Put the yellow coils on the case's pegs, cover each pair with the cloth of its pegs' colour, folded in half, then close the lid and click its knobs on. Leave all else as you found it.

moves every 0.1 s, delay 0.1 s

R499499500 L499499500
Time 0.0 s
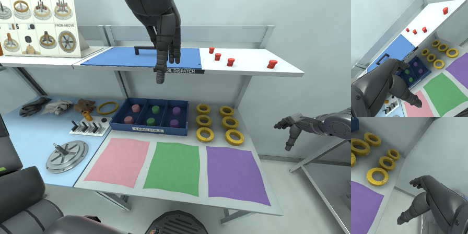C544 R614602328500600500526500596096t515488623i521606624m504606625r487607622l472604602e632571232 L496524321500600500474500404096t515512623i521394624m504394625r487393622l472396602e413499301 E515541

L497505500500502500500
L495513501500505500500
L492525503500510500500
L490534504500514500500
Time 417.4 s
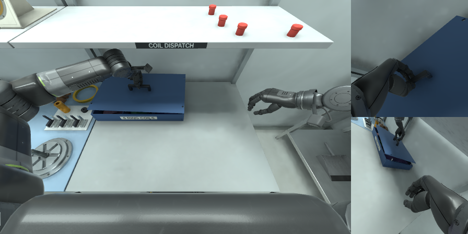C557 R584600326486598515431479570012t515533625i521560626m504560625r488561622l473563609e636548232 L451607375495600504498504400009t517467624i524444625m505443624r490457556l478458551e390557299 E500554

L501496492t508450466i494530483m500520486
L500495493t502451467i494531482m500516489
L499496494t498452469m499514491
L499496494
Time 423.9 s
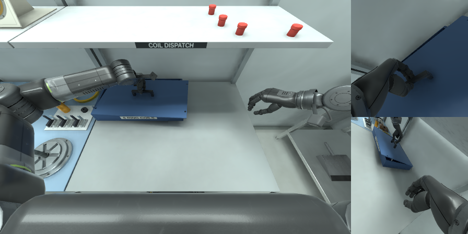C557 R584600326486598515431479570012t515533625i521560626m504560625r488561622l473563609e636548232 L455612371495600504501504400009t511466623i525443625m507441625r490457556l478458551e391559300 E500554

L499497507
L499497508
L499497507t507453470i493528483
L499497506
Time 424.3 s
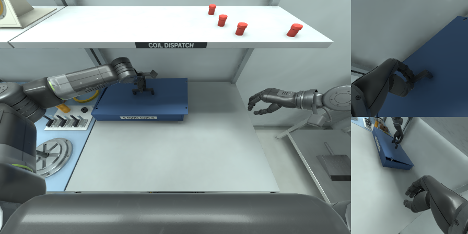C557 R584600326486598515431479570012t515533625i521560626m504560625r488561622l473563609e636548232 L455612374495600504501504400009t512466623i524443625m507442624r490457556l478458551e392559301 E500554

L499497506
L499497505
L499497504
L499496502
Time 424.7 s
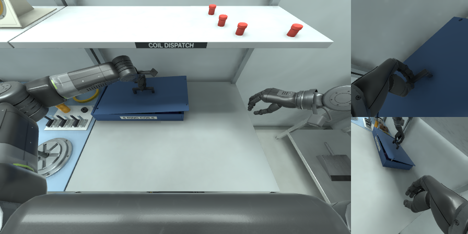C557 R584600326486598515431479570012t515533625i521560626m504560625r488561622l473563609e636548232 L455613376495600504501504400009t513466623i524443625m507442624r490457556l478458551e394559302 E500554

L499496502t507452470i493529483
hold
L498497501
L497497501
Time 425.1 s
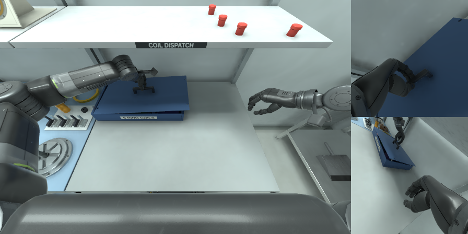C557 R584600326486598515431479570012t515533625i521560626m504560625r488561622l473563609e636548232 L455612377495600504501504400009t513467624i525443625m507442624r490457556l478458551e394559302 E500554

L496497501
L496498501t507452469
L495498501
L495498501
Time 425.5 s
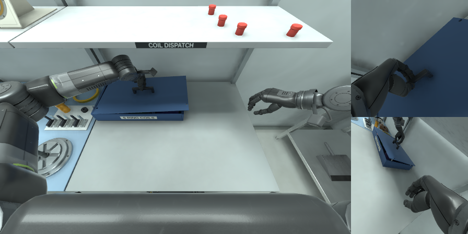C557 R584600326486598515431479570012t515533625i521560626m504560625r488561622l473563609e636548233 L454612377495600504500504400009t514467624i525443625m507442624r490457556l478458551e393559302 E500554

L494497501
L495497501
L495497501
Lt508452469
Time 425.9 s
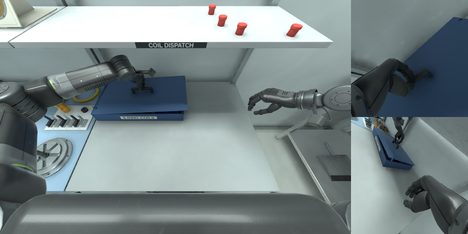C557 R584600326486598515431479570012t515533625i521560626m504560625r488561622l473563609e636548233 L453612377495600504500504400009t514467624i525443625m507442624r490457556l478458551e392559301 E500554

hold
hold
hold
L498497501
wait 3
L499497500t509451469
L500496498
L500496497501501500500
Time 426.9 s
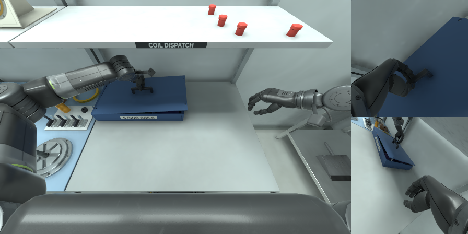C557 R584600326486598515431479570012t515533625i521560626m504560625r488561622l473563609e636548232 L452612376495600504500504400009t514467624i525443625m507442624r490457556l478458551e392559301 E500554

L501496497
L500496497
L500496497501500500500
hold
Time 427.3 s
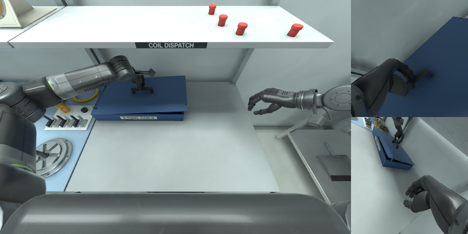C557 R584600326486598515431479570012t515533625i521560626m504560625r488561622l473563609e636548232 L453612376494600504500504400009t514467624i525443625m507442624r490457556l478458551e392559300 E500554

L500496498501500501500
L500496499
L500495499
L500495499500500501500
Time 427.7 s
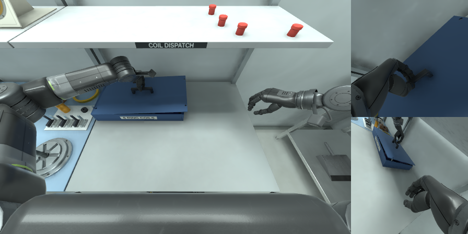C557 R584600326486598515431479570012t515533625i521560626m504560625r488561622l473563609e636548232 L453612375493600505500505400009t514467624i525443625m507442624r490457556l478458551e392559301 E500554

L500495499501500501500
L500495499501500502500
L500495499
L500494499501501502500t510452468i493530482
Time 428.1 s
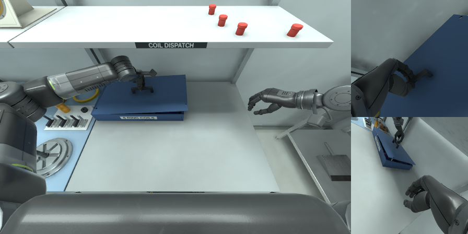C557 R584600326486598515431479570012t515533625i521560626m504560625r488561622l473563609e636548232 L453611375491599506500506400009t514467624i525443625m507442625r490457556l478458551e393559301 E500554

L500494499e502496502
L500494498501500502500e502495502
L500494499e502496502
L501494499501500502500e502497502
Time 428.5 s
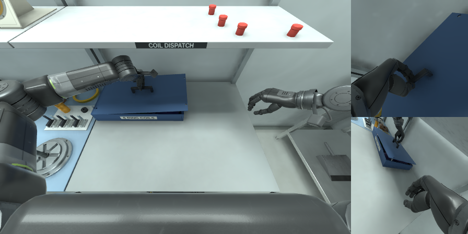C557 R584600326486598515431479570012t515533625i521560626m504560625r488561622l473563609e636548232 L453611375488599507500507400009t515467624i523443625m507442624r490457556l478458551e393558302 E500554

L500494499e501498501
L500494498501500501500e501498501
L499495498501500501500e501498501
L500496499e501498501
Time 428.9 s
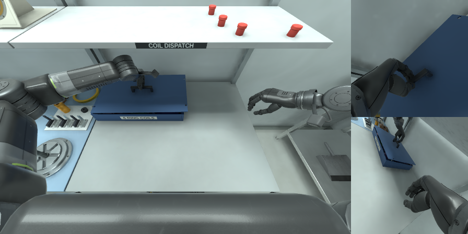C557 R584600326486598515431479570012t515533625i521560626m504560625r488561622l473563609e636548232 L453610375487599508500508400009t515467624i523443625m507442625r490457556l478458551e394557302 E500554

L500496499e501499501
Le501499501
hold
hold
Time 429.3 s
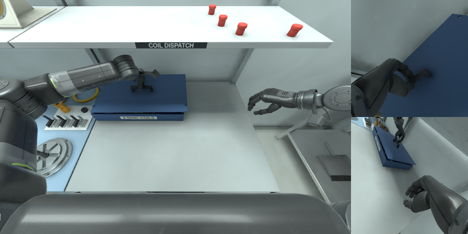C557 R584600326486598515431479570012t515533625i521560626m504560625r488561622l473563609e636548232 L453609376486599508500508400009t515467624i523443625m507442624r490457556l478458551e394557302 E500554

hold
hold
hold
hold
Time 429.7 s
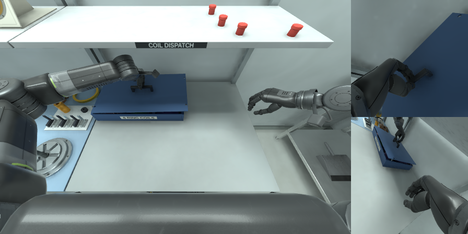C557 R584600326486598515431479570012t515533625i521560626m504560625r488561622l473563609e636548232 L453609376486599508500508400009t515467624i523443625m507442625r490457556l478458551e394557302 E500554

L499495499
L499494499
L499493499
L500493498
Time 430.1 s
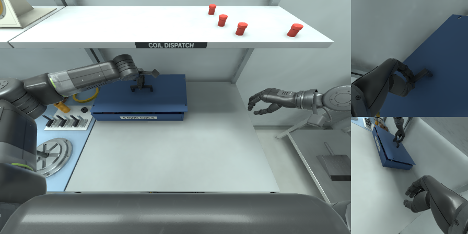C557 R584600326486598515431479570012t515533625i521560626m504560625r488561622l473563609e636548232 L453609376486599508500508400009t515467624i523443625m507442624r490457556l478458551e394557302 E500554

L500492499
L500491499
L500491499
L500492499
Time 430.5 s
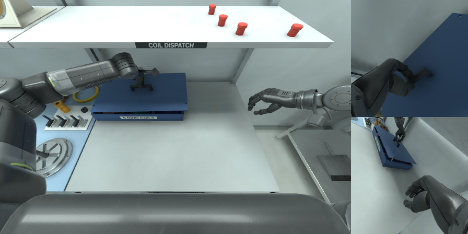C557 R584600326486598515431479570012t515533625i521560626m504560625r488561622l473563609e636548232 L453607376486599508500508400009t515467624i523443625m507442624r490457556l478458551e394556302 E500554

L499493499
L499494499
L499494499
hold
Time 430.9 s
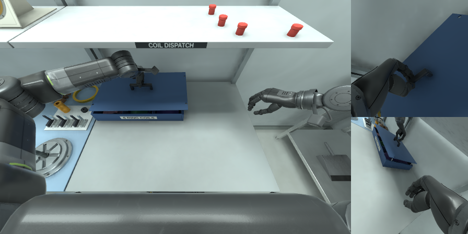C557 R584600326486598515431479570012t515533625i521560626m504560625r488561622l473563609e636548232 L453606376486599508500508400009t515467624i523443625m507442624r490457556l478458551e394556302 E500554

hold
hold
hold
hold
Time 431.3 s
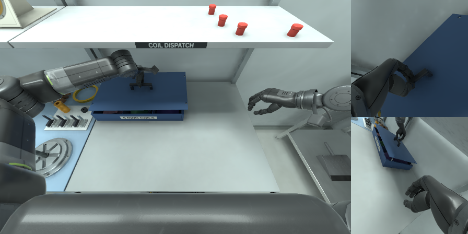C557 R584600326486598515431479570012t515533625i521560626m504560625r488561622l473563609e636548232 L453605376486599508500508400009t515467624i523443625m507442624r490457556l478458551e394556302 E500554

hold
Lt511451468i494530482
hold
hold
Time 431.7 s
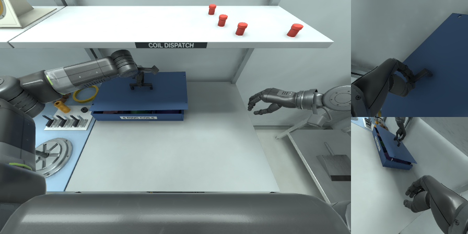C557 R584600326486598515431479570012t515533625i521560626m504560625r488561622l473563609e636548232 L453605376486599508500508400009t515467624i524443625m507442624r490457556l478458551e394556302 E500554

hold
hold
hold
hold
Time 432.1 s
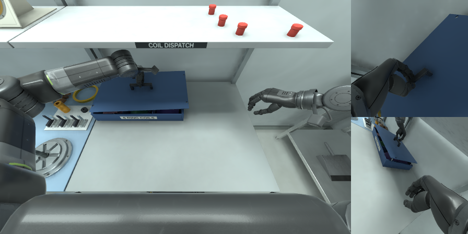C557 R584600326486598515431479570012t515533625i521560626m504560625r488561622l473563609e636548232 L453605376486599508500508400009t516467624i524443625m507443624r490457556l478458551e394556302 E500554

hold
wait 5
L499497499
L498498499
L497498499
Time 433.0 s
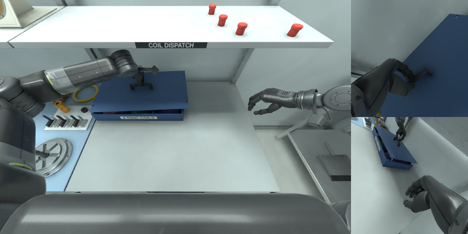C557 R584600326486598515431479570012t515533625i521560626m504560625r488561622l473563609e636548232 L453605376486599508499508400009t516467624i524443625m507443624r490457556l478458551e394556302 E500554

L496498499500501500500
L496498499499501500500
L495499499499501500500
L495499499499501501500
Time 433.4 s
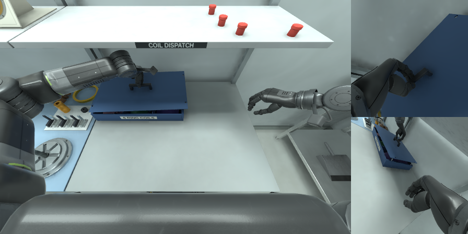C557 R584600326486598515431479570012t515533625i521560626m504560625r488561622l473563609e636548232 L452606376486599507498507400009t516467624i524443625m507443624r490457556l478458551e393556302 E500554

L495499500
L496499500500501500500
L496498500500501500500
L496498499
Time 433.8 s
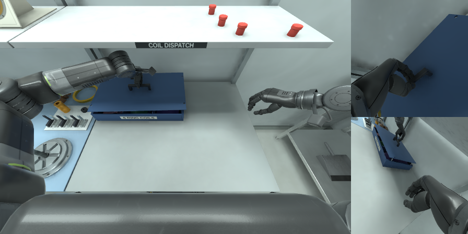C557 R584600326486598515431479570012t515533625i521560626m504560625r488561622l473563609e636548232 L450607376485599507497506400009t516467624i524443625m507443624r490457556l478458551e392556301 E500554

L497497499499501500500
hold
hold
hold
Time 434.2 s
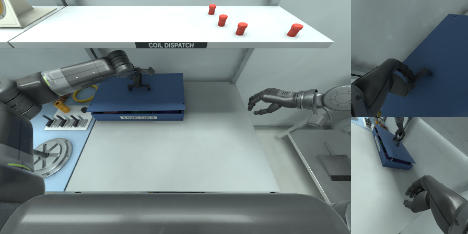C557 R584600326486598515431479570012t515533625i521560626m504560625r488561622l473563609e636548232 L450607376485599506496505400009t516467624i524443625m507443624r490457556l478458551e392556301 E500554

hold
hold
L499498499
hold
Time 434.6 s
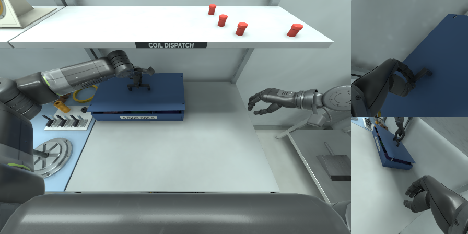C557 R584600326486598515431479570012t515533625i521560626m504560625r488561622l473563609e636548232 L450607376485599506496505400009t516467624i524443625m507443624r490457556l478458551e392556301 E500554

L499499499
L500499499
L500500498
L500500498
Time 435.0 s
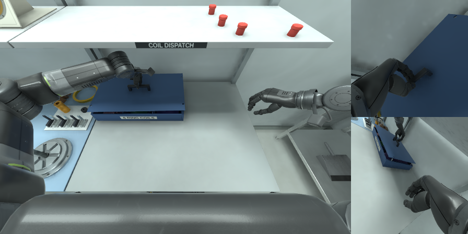C557 R584600326486598515431479570012t515533625i521560626m504560625r488561622l473563609e636548232 L450609376485599506496505400009t516467624i524443625m507443624r490457556l478458551e392557301 E500554

L499500498
L499500499
L499500499
L500500499
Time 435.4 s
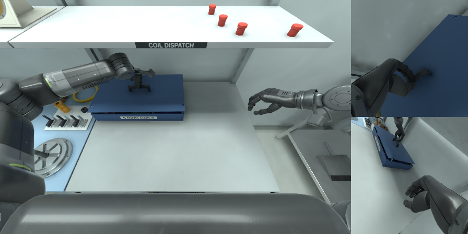C557 R584600326486598515431479570012t515533625i521560626m504560625r488561622l473563609e636548232 L449610376485599506496505400009t516467624i524443625m507443624r490457556l478458551e392557301 E500554

L500500499
L500500499
L499499499t509451468i493529483m498521488
L499499499
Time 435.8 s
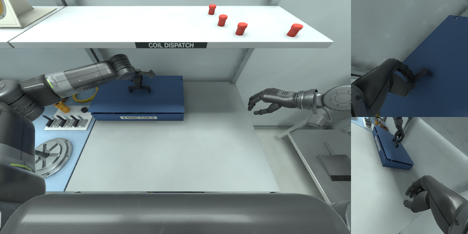C557 R584600326486598515431479570012t515533625i521560626m504560625r488561622l473563609e636548232 L449611376485599506496505400009t516467624i524443625m507443624r490457556l478458551e392558301 E500554

L499498499
Lm500520489
L500497499
hold
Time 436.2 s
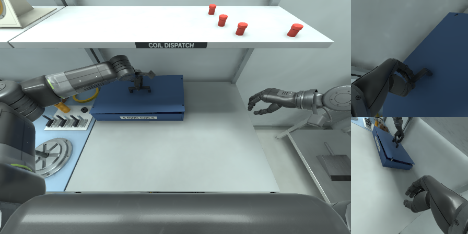C557 R584600326486598515431479570012t515533625i521560626m504560625r488561622l473563609e636548232 L449612376485599506496505400009t516467624i525443625m504443625r490457556l478458551e392558301 E500554

hold
L499497498
L499498498
hold
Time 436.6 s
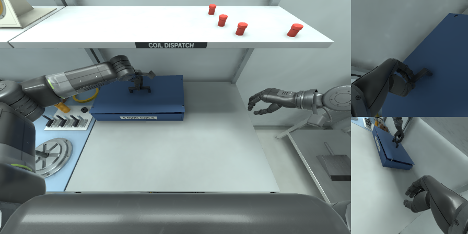C557 R584600326486598515431479570012t515533625i521560626m504560625r488561622l473563609e636548232 L449612376485599506496505400009t516467624i525443625m504443625r490457556l478458551e392558301 E500554

L500499499
L500499499
L500500499
L500501499e500498500
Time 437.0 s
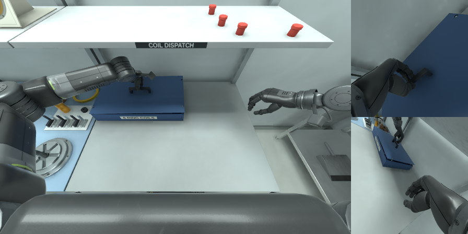C557 R584600326486598515431479570012t515533625i521560626m504560625r488561622l473563609e636548232 L449613376485599506496505400009t516467624i525443625m504443625r490457556l478458551e392559301 E500554

L500501499e500499500
L500501499
L499500499t508451469m501519490
L499500498
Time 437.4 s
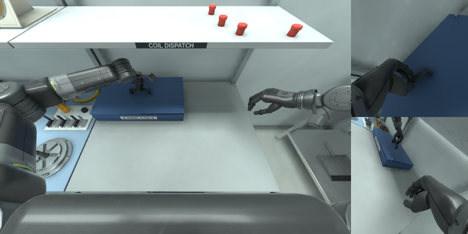C557 R584600326486598515431479570012t515533625i521560626m504560625r488561622l473563609e636548232 L450615377485599506496505400009t516467624i525443625m504443625r490457556l478458551e393559301 E500554

L499499498
L500499498m500520489
L500498499
hold
hold
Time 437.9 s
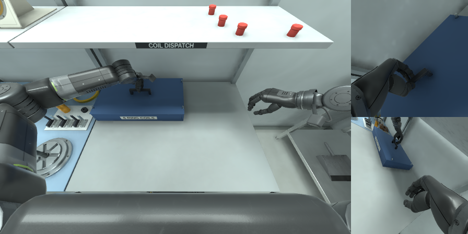C557 R584600326486598515431479570012t515533625i521560626m504560625r488561622l473563609e636548232 L449615377485599506496505400009t515467624i525443625m506442625r490457556l478458551e393560301 E500554

L500500499t504472488i496516493m500511495
Lt500501500i500501500m500501500
Li500499500m500499500
Lt500501500i500498500m499498500
Lt500501499i500498499
Li500498500m500497500
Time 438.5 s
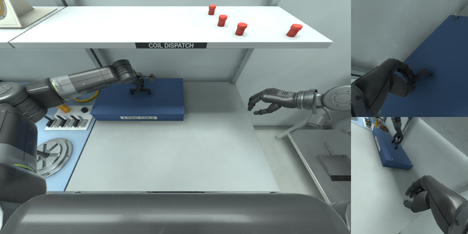C557 R584600326486598515431479570012t515533625i521560626m504560625r488561622l473563609e636548232 L450615377485599506496505400014t515470624i525441626m506441625r490457556l478458551e393560301 E500554

Lt500507500i500492500m500492500r500502503l500501503
Lt500511500i499487500m501487500r500503504
Lt500513501i499485500m501485500r500502507l501502506
Li499490500l501501503
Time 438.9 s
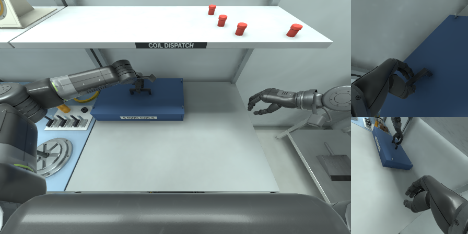C557 R584600326486598515431479570012t515533625i521560626m504560625r488561622l473563609e636548232 L450616377485599506496505400032t515478624i525430625m506430625r490459559l478459553e393560301 E500554

Li499495500m500495500r500501503l501502503
Lt500501500r500500502l501501503
Lr500500502
Lr500500502
Lr500500502l500500501
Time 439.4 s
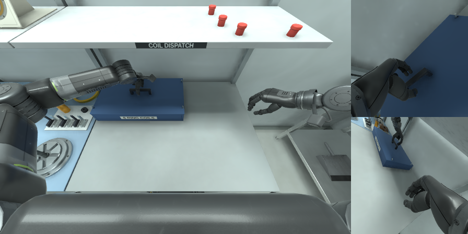C557 R584600326486598515431479570012t515533625i521560626m504560625r488561622l473563609e636548232 L450616377485599506496505400046t515484624i524423625m506423625r490460565l479461558e393560301 E500554

hold
L499497499
L499495499
L499491500
L499487500
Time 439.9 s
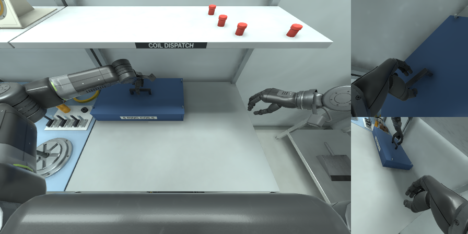C557 R584600326486598515431479570012t515533625i521560626m504560625r488561622l473563609e636548232 L450614377485599506496505400046t515484624i524423625m506423625r490460566l479461559e392559301 E500554

L499486499
L499488499
L499491499
hold
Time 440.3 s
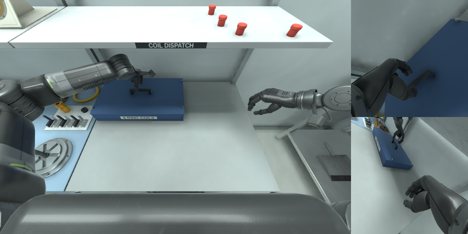C557 R584600326486598515431479570012t515533625i521560626m504560625r488561622l473563609e636548232 L450610377485599506496505400046t515484624i524423625m506423625r490460566l479461559e392557301 E500554

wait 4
L499500500
hold
hold
hold
Rt500499500i500503500
Rt500490502i501514503m500507502r500496497l500499500
Rt499474502i502530502m501522503r502483483l504489494
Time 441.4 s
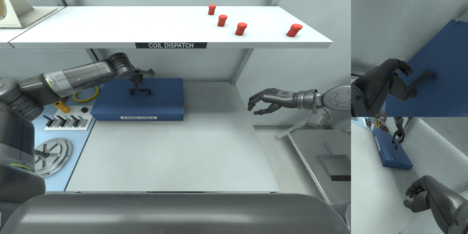C557 R584600326486598515431479570014t515533625i521562626m504561625r488561622l473563609e636548232 L450609377485599506496505400046t515484624i524423625m506423625r490460566l479461559e392557301 E500554

Rt500462499i503537499m502537501r503477462l507477478
Rt500465496i502531496m502537498r501485457l507477460
Rm502525497r500497464l502489460
Rr500502484l500499474
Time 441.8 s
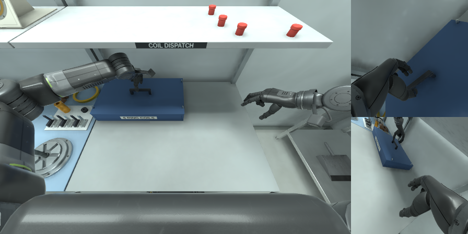C557 R584600326486598515431479570092t515494624i524602625m506599627r490538579l479537578e636548232 L450609377485599506496505400046t515484624i524423625m506423625r490460566l479461559e392557301 E500554

Rr500500495l500501492
Rm500501500r501500498l500500498
Rt500509502i500498501m500497500r500501497l500500498 L499499498
R501496497499502499500t500514502i500492501m500491500r500501497 L502499490500501498500e496497497
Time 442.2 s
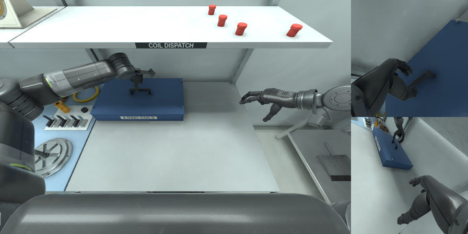C557 R584600326486598515431479570096t515490623i524605624m507606625r490540568l479538561e636548232 L450609376485599506496505400046t515484624i524423625m506423625r490460566l479461559e392557301 E500554

R502492494498504499500t500517501i500488501m500488500 L506499479499502497500
R503486491497506498500t500512500i500490500m500488500 L510499465498504495500
R504482488497508497500t500511500m500488500 L514499454497505493500
R505480487496509497500t500508500i500494499m500488500 L517499449496506492500
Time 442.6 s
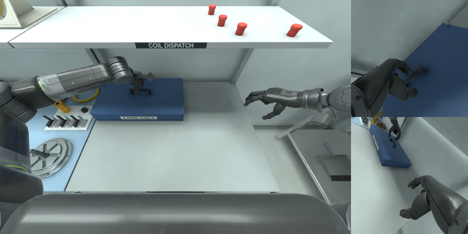C557 R585596323489599512436483575069t515508624i523592626m506591625r490540567l479539560e636547229 L454609365491600504492504400046t515484624i524423625m506423625r490460566l479461559e387557297 E500554

R506480487496509497500t500509500i500490500m500488500 L519498449496507493500e486500486
R506481488495509497500i500489500m500495500 L523498452497508495500e492499492
R506481488495509496500i500490500m500495500 L527498454498510496500e498500497
R505480488495509497500t501505499i500499499m500496499r500500499 L531499457498512498500e503502503
